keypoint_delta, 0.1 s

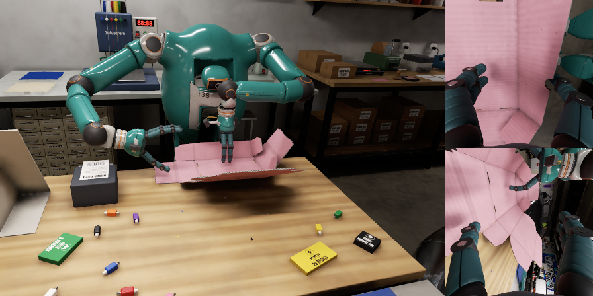R -141 456 941, 94 26 22, 26 -96 6, 126, tips 0 -75 145, 12 74 146, -12 74 147. L 34 523 1096, -1 100 6, -17 -6 98, 106, tips 0 61 146, 12 -61 147, -12 -61 147. Base. Camera 564, 2 43 90, 100 -5 0

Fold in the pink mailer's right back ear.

R500500500t500501500i500500501m500500500 L498522501499500503500500494t500503499i500499499m500499499
